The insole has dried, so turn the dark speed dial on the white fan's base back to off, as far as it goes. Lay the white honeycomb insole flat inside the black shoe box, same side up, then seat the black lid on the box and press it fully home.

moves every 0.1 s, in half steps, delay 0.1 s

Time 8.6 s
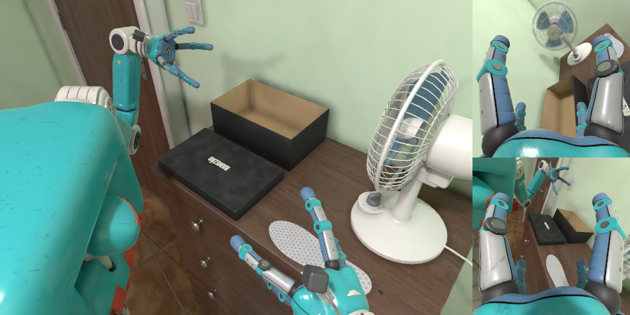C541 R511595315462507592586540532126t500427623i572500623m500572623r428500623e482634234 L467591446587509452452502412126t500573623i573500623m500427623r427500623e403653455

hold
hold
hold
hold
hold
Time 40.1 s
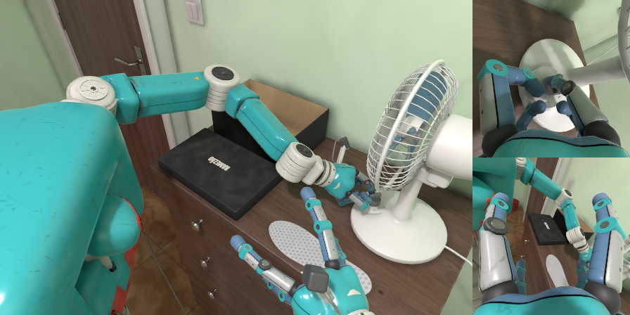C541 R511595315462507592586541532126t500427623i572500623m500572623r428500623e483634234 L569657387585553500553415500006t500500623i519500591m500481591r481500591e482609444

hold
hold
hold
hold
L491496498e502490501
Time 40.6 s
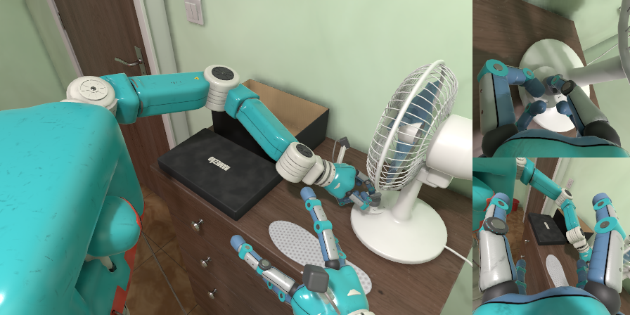C541 R511595315462507592586541532126t500427623i572500623m500572623r428500623e483634234 L569657387585553500553415500006t500500623i519500591m500481591r481500591e482609444

L485496496e504480501
L485496493e506478499
L489496492e506484495
L491498488e506492492
L494498485t500499500e507494490
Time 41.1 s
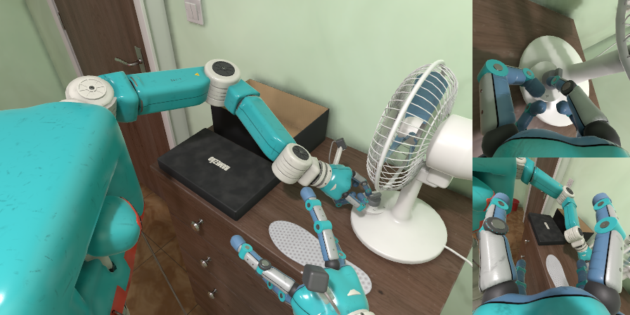C541 R511595315462507592586541532126t500427623i572500623m500572623r428500623e482634234 L567657386585553500553415500005t500500623i519500591m500481591r481500591e483605444

L495496484
L499496484
L503496487
L504498488501500498500t500501501
L506498489
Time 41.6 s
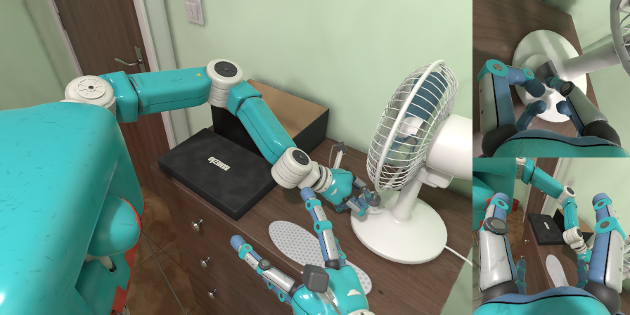C541 R511595315462507592586541532126t500427623i572500623m500572623r428500623e483634234 L566657382585553500553415500004t500498623i519500591m500481591r481500591e484605441

L509496492
L508496496t500501501
L508496496t500502501
L507498498
L506498499
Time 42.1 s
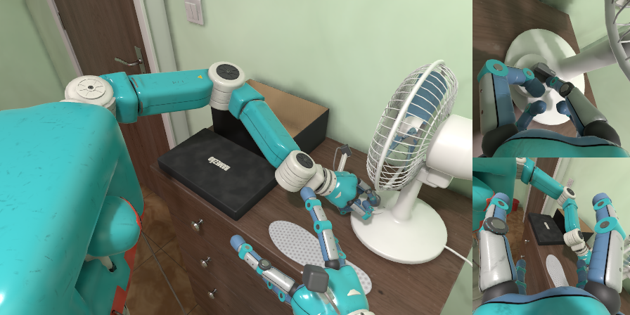C541 R511595315462507592586540532126t500427623i572500623m500572623r428500623e483634234 L568657380585553500553415499004t500499623i519500591m500481591r481500591e486605439

L504498501t500502501
L503496500t500502500
hold
hold
Lt500499500
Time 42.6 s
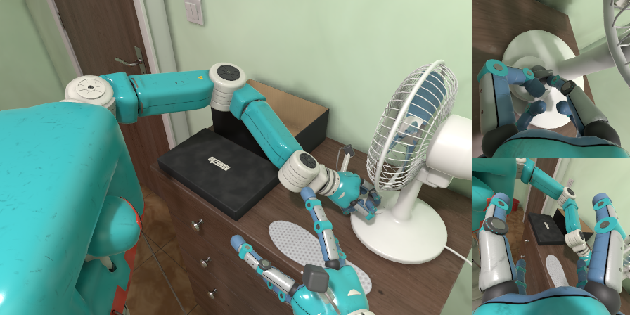C541 R511595315462507592586541532126t500427623i572500623m500572623r428500623e483634234 L570657380585553500553415500006t500501623i519500591m500481591r481500591e486605438

hold
hold
hold
hold
hold
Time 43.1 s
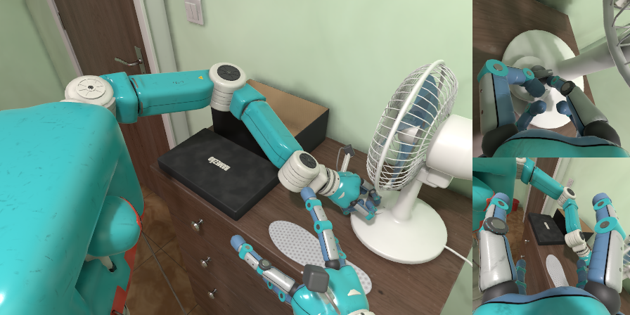C541 R511595315462507592586541532126t500427623i572500623m500572623r428500623e483634234 L570657380585553500553415499005t500500623i519500591m500481591r481500591e486605438

hold
hold
hold
hold
hold
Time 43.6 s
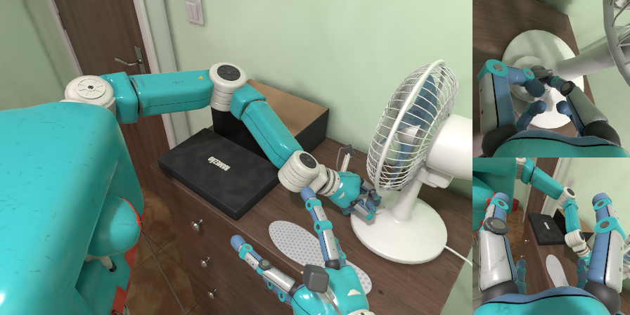C541 R511595315462507592586541532126t500427623i572500623m500572623r428500623e483634234 L570657380585553500553415499005t500500623i519500591m500481591r481500591e486605438

hold
hold
hold
hold
hold
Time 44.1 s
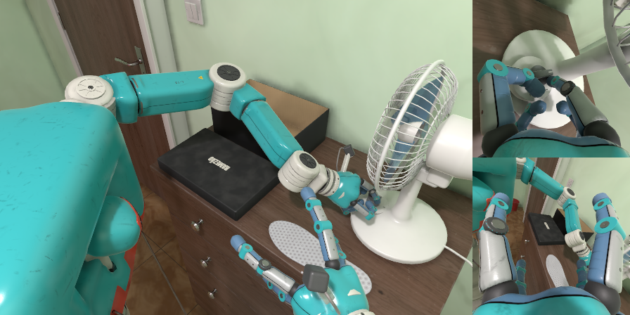C541 R511595315462507592586541532126t500427623i572500623m500572623r428500623e483634234 L570657380585553500553415499005t500500623i519500591m500481591r481500591e486605438

hold
hold
hold
hold
hold
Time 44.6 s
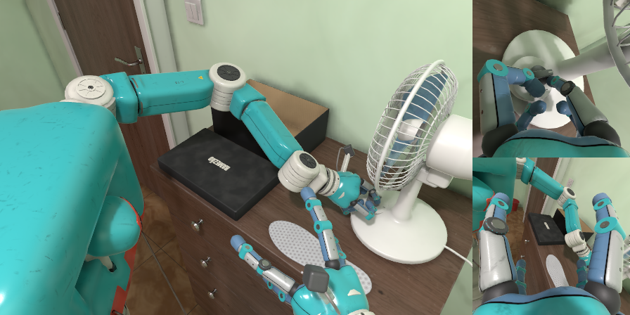C541 R511595315462507592586541532126t500427623i572500623m500572623r428500623e483634234 L570657380585553500553415499005t500500623i519500591m500481591r481500591e486605438

hold
L496494499
L490488497
L474482495
L456478494
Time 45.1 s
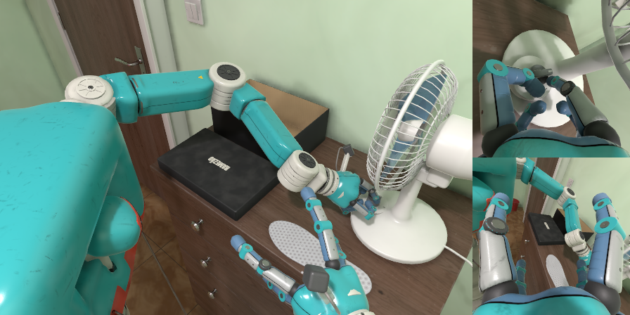C541 R511595315462507592586541532126t500427623i572500623m500572623r428500623e483634234 L569656380585553500553415499005t500500623i519500591m500481591r481500591e486605438

L436476499e488484526
L420476499500502503500e484480531
L418480492503506510500e487478527
L423488486506510515500e491480518
L437496477509514522500e500476503
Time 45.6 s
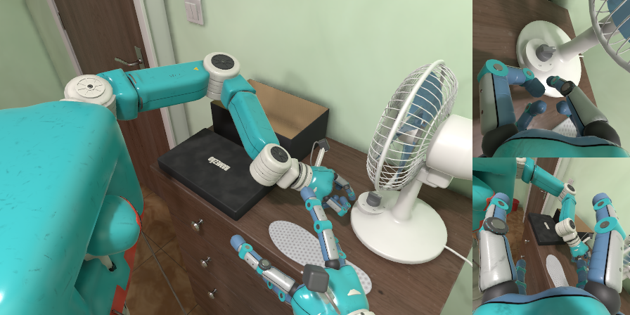C541 R511595315462507592586540532126t500427623i572500623m500572623r428500623e482634234 L552651379583555499555417498005t500500623i519500591m500481591r481500591e483601445

L449500468511516526500e508472493
L455504463511520528500e512472484
L456504462513520530500
L458504463511520531500
L459504461511520531500
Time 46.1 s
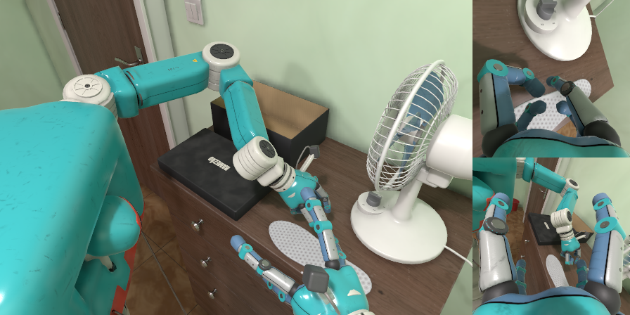C541 R511595315462507592586541532126t500427623i572500623m500572623r428500623e482634234 L537652371568573492571432480005t500500623i519500591m500481591r481500591e484594443

L464502462511522531500
L470502464513522530500
L477504467513520530500
L482504471513520530500
L486504472511520531500
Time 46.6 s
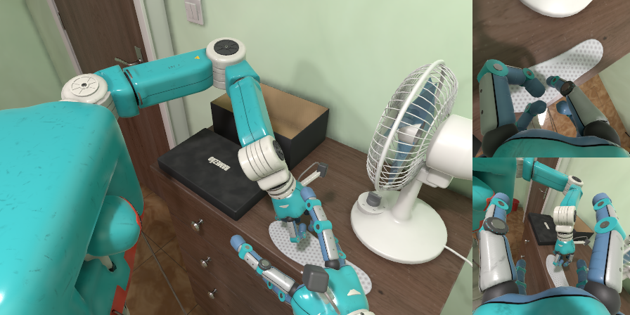C541 R511595315462507592586541532126t500427623i572500623m500572623r428500623e482634234 L528654361543590491580458458005t500500623i519500591m500481591r481500591e489589435

L489504472511520531500
L491504473513520530500
L491504473513520530500
L491504476511518526500
L490504480509516522500
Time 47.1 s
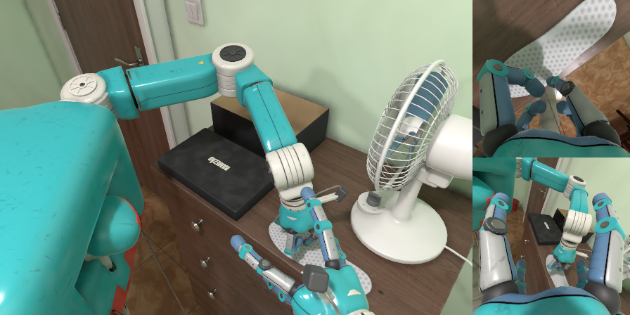C541 R511595315462507592586541532126t500427623i572500623m500572623r428500623e482634234 L524656354514599496578486440005t500500623i519500591m500481591r481500591e493588423

L493502487507512518500
L494500491504508511500
hold
hold
L498496499500500500500
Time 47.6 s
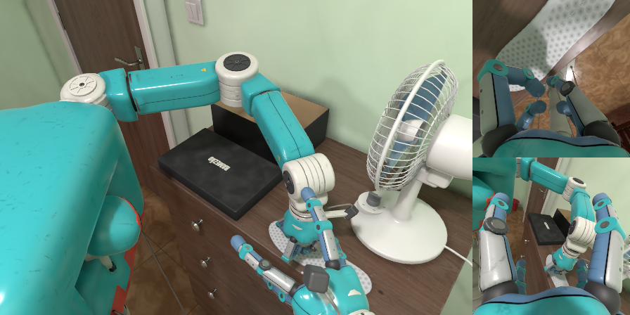C541 R511595315462507592586541532126t500427623i572500623m500572623r428500623e482634234 L523657350500600500573500432005t500500623i519500591m500481591r481500591e495589416

hold
hold
hold
L499498502
hold
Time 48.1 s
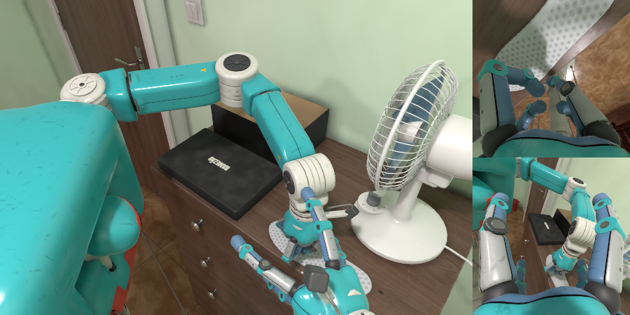C541 R511595315462507592586541532126t500427623i572500623m500572623r428500623e482634234 L523657350500600500573500432005t500500623i519500591m500481591r481500591e495589416

Lt500501500i500500501r500500501
Lt500511504i503500510m500497510r497500510
Lt500533507i517500526m500483526r483500526
Lt500556503i539500531m500460531r461500531
Lt500559496i547500521m500452521r453500521
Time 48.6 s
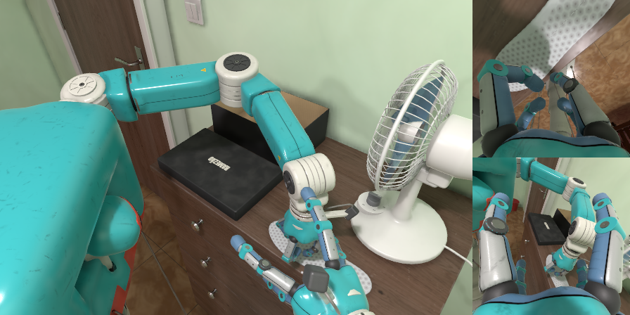C541 R511595315462507592586541532126t500427623i572500623m500572623r428500623e482634234 L523657350500600500573500432022t500513628i523500603m500477603r477500603e495589416

Li534500507m500466507r466500507
Lt500520494i519500499m500481499r481500499
hold
hold
L502500501t500496500i496500500m500504500r504500500
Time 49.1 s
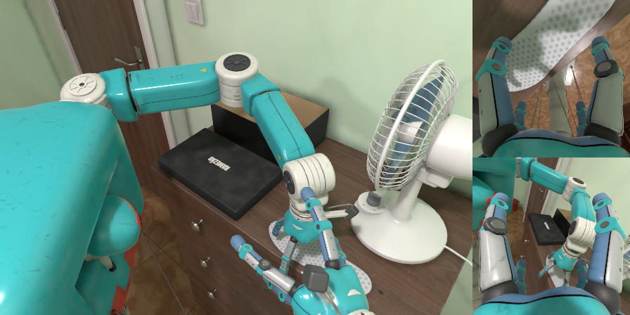C541 R511595315462507592586541532126t500427623i572500623m500572623r428500623e482634234 L523657350500600500573500432126t500572623i571500623m500429623r429500623e495589416

L506506505t500487500i488500500m500512500r512500500
L513512510i488500500m500512500r512500500
L517518513500502500500t500490499i489500499m500510499r511500499
L521522519t500494500i496500500m500504500r504500500
L521526519t500496500i496500500m500504500r504500500
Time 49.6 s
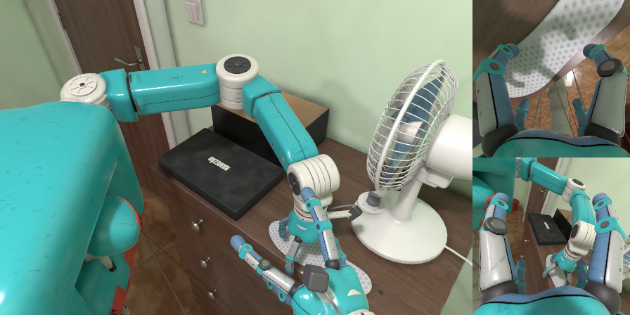C541 R511595315462507592586541532126t500427623i572500623m500572623r428500623e482634234 L526660352500600500573500431105t500559623i559500623m500441623r441500623e495591416

L517524513501502498500t500499502i488500501m500512501r512500501
L511522508t500503500i498500500m500502500r502500500
L506516505t500500499i498500500m500502500r502500500
L500512503i504500499m500496499r496500499
L499508502t500498499
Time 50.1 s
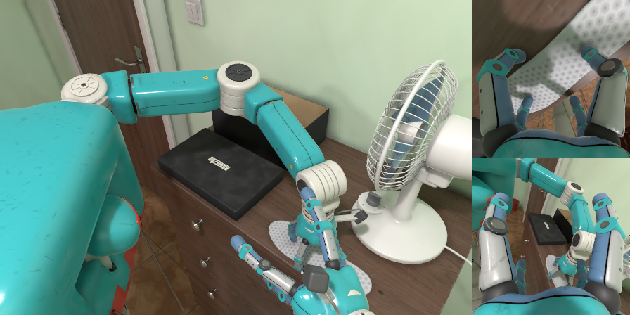C541 R511595315462507592586541532126t500427623i572500623m500572623r428500623e482634234 L530666355500600500572500430097t500557624i552500624m500447624r448500624e495595416

L498506499t500499500
Lm500497500
Li501500500
hold
hold
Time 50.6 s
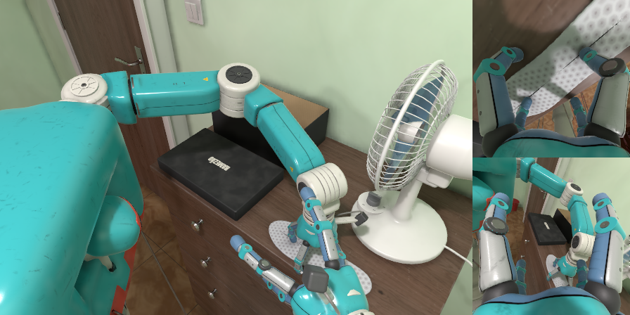C541 R511595315462507592586540532126t500427623i572500623m500572623r428500623e482634234 L530668355500600500572500430096t500555623i555500623m500445623r445500623e495596416

L498502503
hold
L499502504
L501502506m500497500
L502504507m500497501
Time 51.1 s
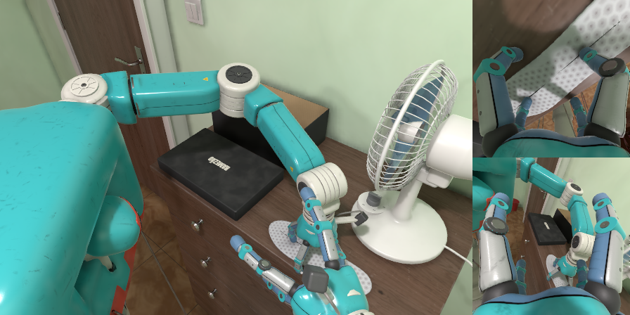C541 R511595315462507592586540532126t500427623i572500623m500572623r428500623e482634234 L530668355500600500572500430097t500555623i555500623m500445623r445500623e495596416

L502504507
L502502507
hold
hold
hold
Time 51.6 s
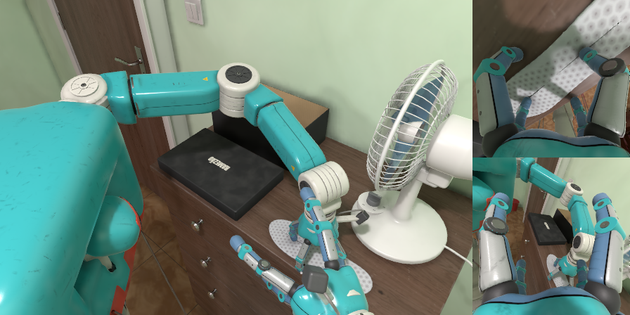C541 R511595315462507592586540532126t500427623i572500623m500572623r428500623e482634234 L531668356500600500572500430098t500555623i555500623m500444623r445500623e494596416

Lt500495500i495500500m500502500r505500500
Lt500488500i488500500m500511500r513500500
Li488500500r513500500
Lt500491500i488500500m500512500r512500500
L499504502t500494500i488500500m500512500r512500500
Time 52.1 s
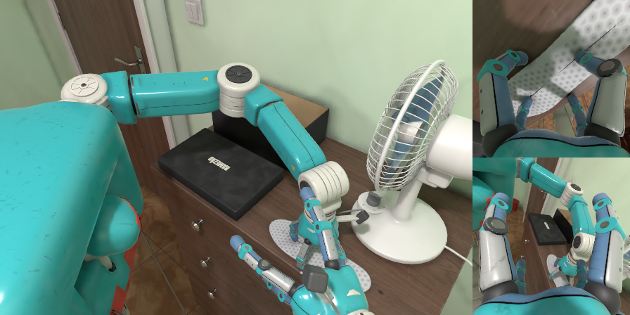C541 R511595315462507592586540532126t500427623i572500623m500572623r428500623e482634234 L531668356500600500572500430087t500548623i546500623m500447623r455500623e494596416

Lt500494500i488500500m500512500r512500500
Lt500492500i488500500m500499500r512500500
Lt500488500i490500500m500499500r507500500
L499502502t500488500i494500500r506500500
Lt500500499i494500499r506500499
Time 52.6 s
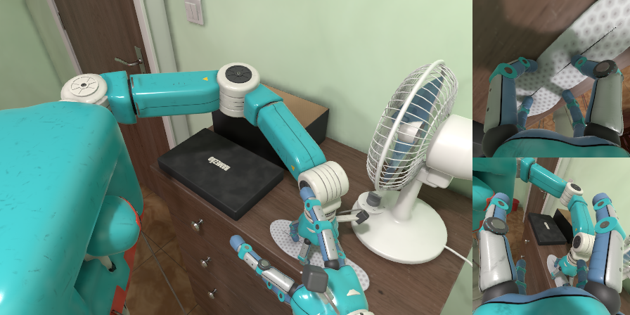C541 R511595315462507592586540532126t500427623i572500623m500572623r428500623e482634234 L531668356500600500572500430080t500542624i532500624m500448623r467500624e494596416

Lt500489497i482500494m500520499r518500494
Lt500477492i468500485m500537493r532500485
Lt500469488i463500477m500547485r537500477
Lt500475489i470500481m500540484r530500481
Lt500483493i480500489m500525488r520500489
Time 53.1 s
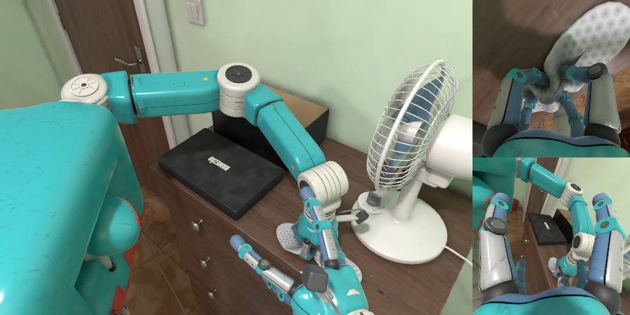C541 R511595315462507592586541532126t500427623i572500623m500572623r428500623e482634234 L531668356500600500572500430033t500521618i507500614m500474619r493500614e494596417

Lt500493499i484500494m500508498r515500495
Lt500497501i489500498m500500502r510500499
Lt500499502i492500499m500497503r507500500
Lt500500502i495500500m500495503r505500500
Lt500501501i496500500m500495502r504500500
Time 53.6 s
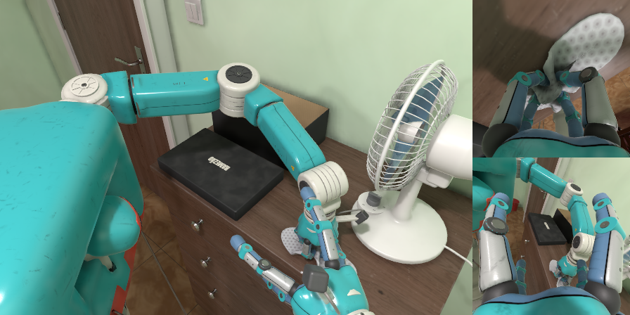C541 R511595315462507592586541532126t500427623i572500623m500572623r428500623e482634234 L531668356500600500572500430019t500515619i508500619m500482619r493500619e494596417

Lt500501501i497500500m500496501r503500500
Lt500501501i498500500m500496501r502500500
Lt500501501i498500500m500497501r501500500
Li499500500m500497501r500500501
Lm500498501
